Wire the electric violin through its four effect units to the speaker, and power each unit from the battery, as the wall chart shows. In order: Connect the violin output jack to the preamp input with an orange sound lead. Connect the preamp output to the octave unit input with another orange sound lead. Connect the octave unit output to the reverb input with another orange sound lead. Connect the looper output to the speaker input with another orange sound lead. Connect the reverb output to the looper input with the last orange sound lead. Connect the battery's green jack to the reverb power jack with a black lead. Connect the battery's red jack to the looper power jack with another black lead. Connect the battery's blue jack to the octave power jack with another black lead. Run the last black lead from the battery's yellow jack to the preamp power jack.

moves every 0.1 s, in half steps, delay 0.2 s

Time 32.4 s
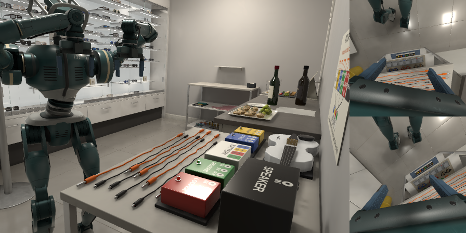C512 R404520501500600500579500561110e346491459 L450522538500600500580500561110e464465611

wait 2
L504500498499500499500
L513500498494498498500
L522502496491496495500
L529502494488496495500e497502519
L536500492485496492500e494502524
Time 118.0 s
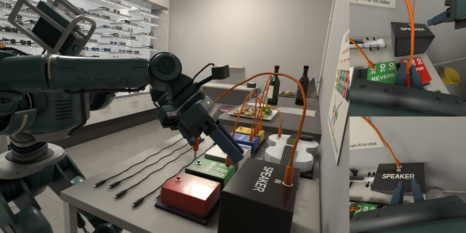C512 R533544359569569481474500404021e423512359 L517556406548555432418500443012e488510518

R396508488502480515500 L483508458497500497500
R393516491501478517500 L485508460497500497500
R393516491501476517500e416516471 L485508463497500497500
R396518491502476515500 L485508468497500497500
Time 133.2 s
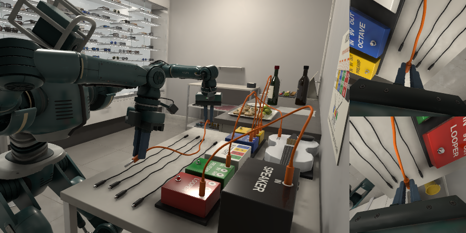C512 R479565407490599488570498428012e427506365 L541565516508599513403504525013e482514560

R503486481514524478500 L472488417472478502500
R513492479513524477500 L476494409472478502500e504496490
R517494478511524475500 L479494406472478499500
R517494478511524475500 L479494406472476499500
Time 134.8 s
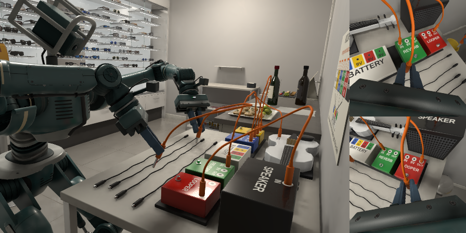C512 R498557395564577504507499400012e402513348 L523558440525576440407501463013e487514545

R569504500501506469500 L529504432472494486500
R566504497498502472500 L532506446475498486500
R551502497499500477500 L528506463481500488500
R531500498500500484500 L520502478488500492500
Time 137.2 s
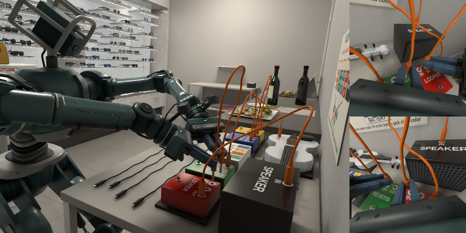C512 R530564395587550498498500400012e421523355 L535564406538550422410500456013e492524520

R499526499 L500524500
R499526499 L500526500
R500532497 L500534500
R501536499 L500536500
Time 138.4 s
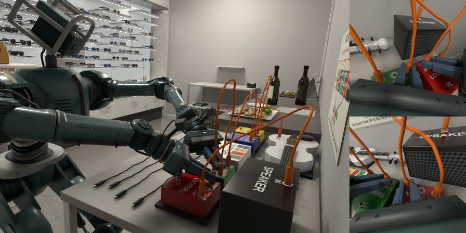C512 R530573395588547498498500400012e422530354 L535573406539547421410500456013e493531520

R500500497 L500498500
R500498497 L499496499
R501496499
hold
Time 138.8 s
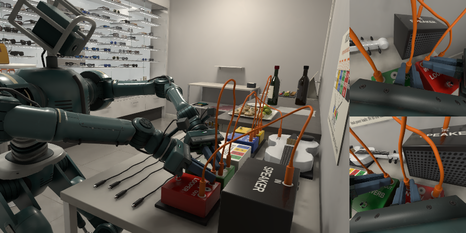C512 R530573395587549499498500400012e422529354 L535573406538549422410500456013e492529519

hold
hold
hold
hold
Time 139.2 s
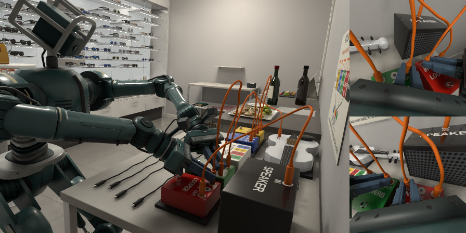C512 R530573395586550498498500400012e422528354 L535573405538550422410500456013e492529519

hold
hold
R499496499499500499510 L499496501500500500510
R499496499499500499509 L499496501500500500508
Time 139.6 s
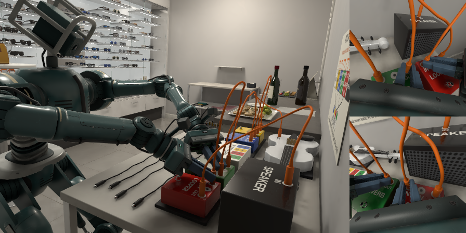C512 R530573395586550498498500400012e422528354 L535573405538550422410500456013e492529519

R500498500
hold
hold
R494498500502500504500 L499500504504500501500
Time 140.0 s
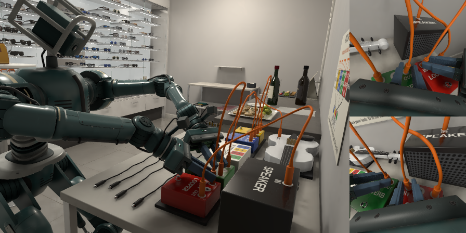C512 R530572395587550498498500400021e422528354 L535572405538550422410500456023e492528519

R486496501501500508500 L494496510507500504500
R472488502500498518500e492462501 L486488522515502508500
R458484503500498527497e486448501 L481484534522502511500
R442478508499494528500e476448497 L469478544526506513500
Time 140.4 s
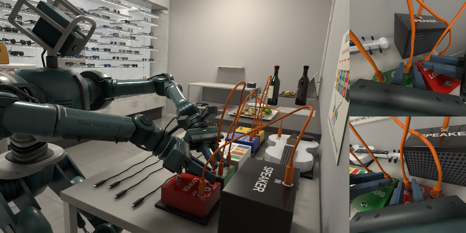C512 R529572395585552498498500400021e421527354 L534572407538552424410500456021e492526519

R431478514499488528500e464454492 L456478549526510513497
R427476516499482528500 L451476553526516513500
R426476517498480530500 L451478558528518511500
R438484512495480530500 L466484563526520510500
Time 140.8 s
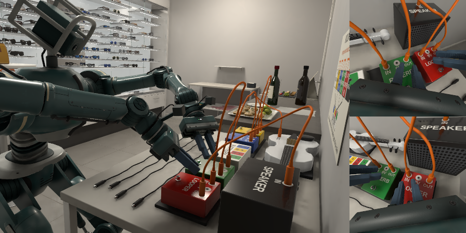C512 R517568397573568502503499400018e416516353 L528568416530568433409501460018e491518525

R455492508493480529500 L485492565527520508500e495486527
R472500502492480527500 L507502568529520507500
R480506496492478527500 L520506571530518505500
R484508494492478527500 L524510572529518504500
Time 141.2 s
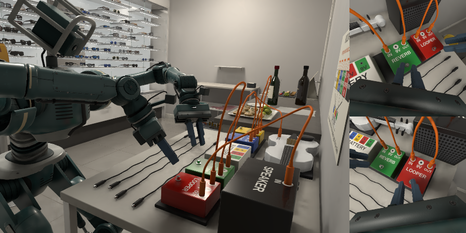C512 R504564399557582509518498402018e411512352 L521564429517582445404501473018e490515532

R486508495490478526500 L527508572529520504500
R486508495490480526500 L527508572529520504500
R486508495490480526500 L525508571529518504500
R486508495489478528500 L526510574529518504500
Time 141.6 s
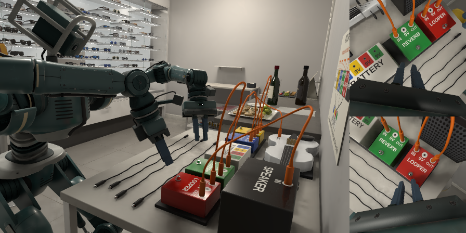C512 R500565398538592511534497406018e414511354 L526565444508592462401503488018e490515534

R486506495489478528500 L526508574529518504500
R484506494487480526500 L526508574530518502500
R485508492487480523500 L526508574530520500500
R485508492483480522500 L529508576530520497500
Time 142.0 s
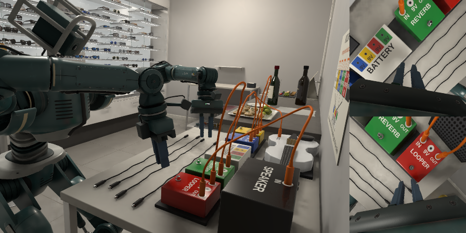C512 R497567397517598508549498413018e421510359 L532567460501598481400501502018e490515534

R485508492481480521500 L530508578529518494500e496488502
R484508494480480520500 L530508578528518493500
R483508493480478520500 L527506578528520493500
R485506492480478520500 L529508579528520493500
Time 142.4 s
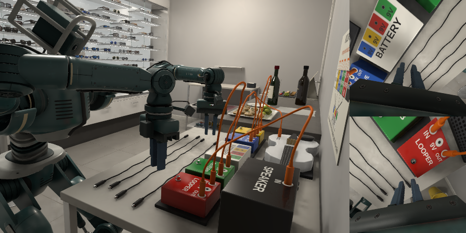C512 R494569396500600497562498422018e427509364 L538569476502600502401501517018e489514533

R485506492479480521500e523490531 L530508578528518493500
R484508494479480521500e523490531 L529508576528518493500
R484508494480480520500 L529508576528518493500
R484516491481480518500 L522518568525518493500
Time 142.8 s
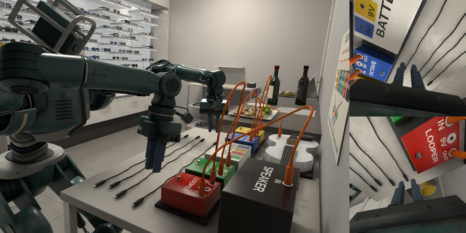C512 R491570394487597482574497433018e432508369 L545570493509597521405502531018e489513536

R481528488483482517500 L516530554522516493500
R479540487485486514500 L510540541519512493500
R479546487486488509500 L503544530515510492500
R484540488489490506500 L503538521511508494500
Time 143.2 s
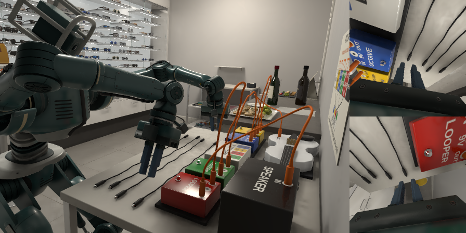C512 R487574392478591466583500445018e436508374 L550574507518591537410500543018e488514541

R488528492493494505500 L501526514508506497500
R496514496 L500512506
L499506501
hold
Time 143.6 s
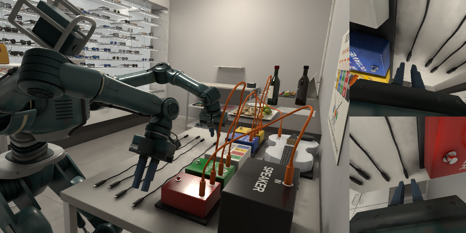C512 R483582390475587457587500451018e437511374 L551582512524587543413500549018e489516543

R499500499
L500500500
R500500500
hold
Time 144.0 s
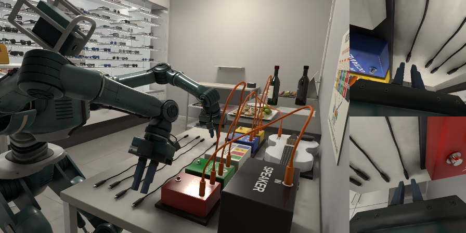C512 R483583390475587457587500451018e437511374 L551582512524587544413500549018e489516543

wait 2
R499506499500498500500 L501506501
R498512496 L503512503500502500500
R498520493 L503520503
R498524496 L501524501
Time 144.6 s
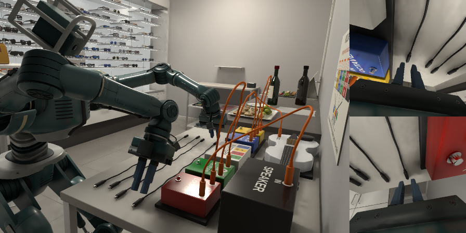C512 R483583390476587457587500451018e437511374 L551583512524587544413500549018e489516543

R499526499 L501524501
R500524500 L501524501
R500520500 L500520500
R500514500 L501514499
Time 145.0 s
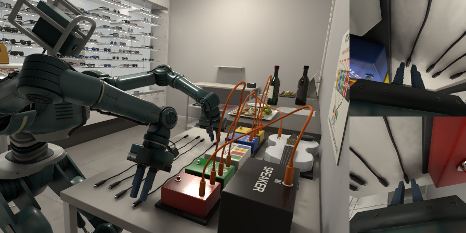C512 R482588389476587457587500451018e437514373 L551587513525587543413500550018e489519543

R499508499
hold
R500508500500500500482 L501506499500502500482
hold
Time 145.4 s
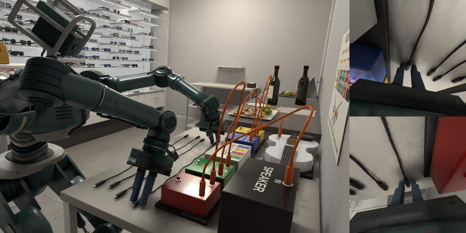C512 R483590389476587456587500451018e438515373 L552590513525587544413500550018e490520542

hold
hold
L501506499
hold
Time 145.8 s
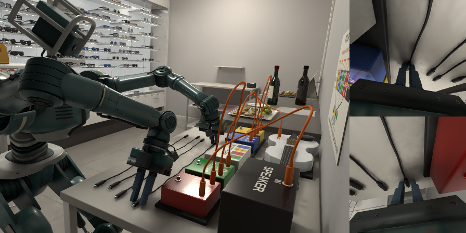C512 R482590389476587456587500451017e438515373 L551590513525586544414499550009e490520542

R501508496
hold
R501506496 L501504499
R503498497 L501498499
R501488499 L501486499
R501468501501502499500 L501468496496496502500
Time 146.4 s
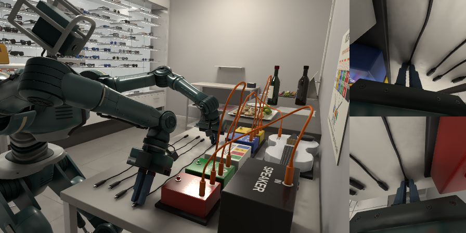C512 R482590389476587456587500451009e438515373 L551590513525586544414500550009e490520542

R502452504504506496500 L498454493493494502500
R506450505511514491500e481472491 L498452490487488502500e494476500
R509454505515520486500 L498454487482482505500
R509456505516524485500 L499456486478478507500
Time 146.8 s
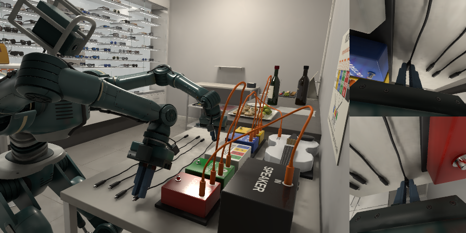C512 R483584389477588458586499450009e436512372 L551584512524588542413500549009e489517543

R507458507517524483500 L500458484478478507500
R509458505517526483500 L500458484476476506500
R510458506519526485500 L500458484476476506500
R510458506519526485500 L499458486475476507500
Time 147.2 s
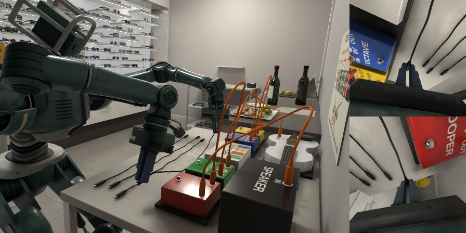C512 R485574390481594472577497436009e431508369 L551575509514594531406502535009e488514543

R510458506517524483500 L500460484475476507500
R510462506516524482500 L499462483476476506500
R510466509516526482500 L499466480478478504500
R515476513513526479500 L497474476477476501500
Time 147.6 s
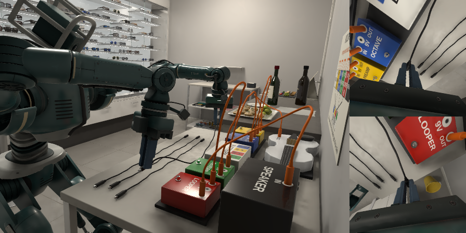C512 R487565392489599488563498422009e426506365 L551565505505599515401502517009e488513542

R519484514510526480500 L495484472477474499500
R522492517507526477500 L494492468477474496500
R524494518507528477500 L494494468477476496500
R524496521506528478500e490490499 L492494466477476496500
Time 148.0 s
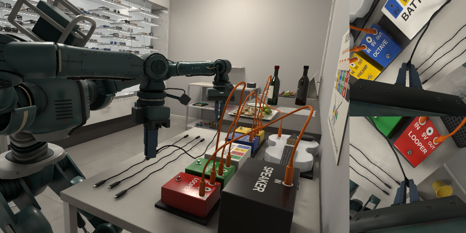C512 R490560394502600499546498411009e421505362 L550560500502600499400502498009e487513544

R524496521506526478500 L494496465477474493500
R524496521504526477500 L494496465477474493500
R524496518504526477500 L494494465477474496500
R524496518506526478500 L494494465477476496500
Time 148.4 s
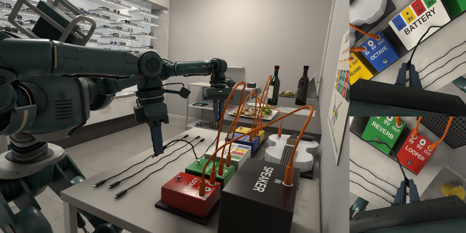C512 R495559399518598501527496404009e419503361 L549559493508598483402504479009e486513550

R524496518506528478500 L494496465477476493500e490500526
R524496521504526477500 L494496465477474493500e489498525
R525496523503526476500 L493496462477474493500e490498520
R533498524501526474500 L496500456478478489500
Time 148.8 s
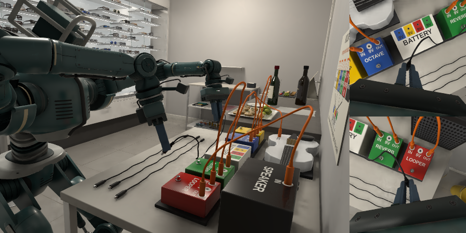C512 R500558403534594499506497400009e419502361 L547558485516594469408503461010e484514555

R538500526500524473500 L496500451478480486500
R544500529497522473500 L495502445478480483500
R547502531494520473500 L496500441478480483500
R550502534494520471500e540484551 L496502438478480483500
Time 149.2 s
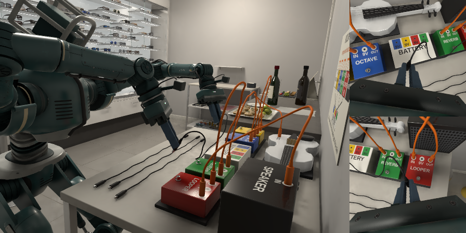C512 R507557408550586492487499401009e421499365 L546558476529586458417501445010e482514559

R550502534494520471500 L496504441478482483500
R549504530492518469500 L497506444478484480500
R548510527492516469500 L499512443476486479500
R548518521491510471500 L505524449478492480500
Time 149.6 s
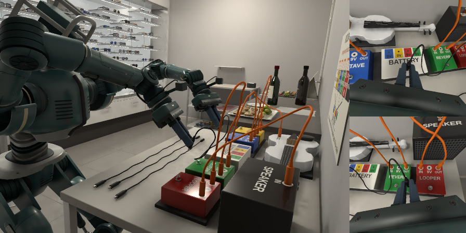C512 R517558415565574480472499404009e430497375 L545558463546573450426501433010e483513557

R545524516491506471500 L509530457479496479500
R533522511492502476500 L508524470483498483500
R520514507493500483500 L504514480489500488500
R509506502 L502506491494500495500
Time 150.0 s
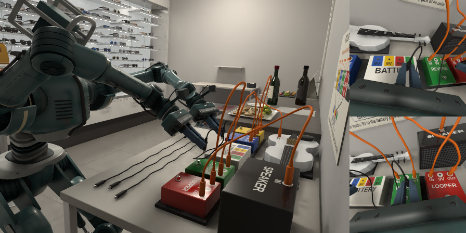C512 R528562419577557470464500407009e439500385 L545563452559556443430500428010e486517553

L500504497
R500500500
R500500500
hold
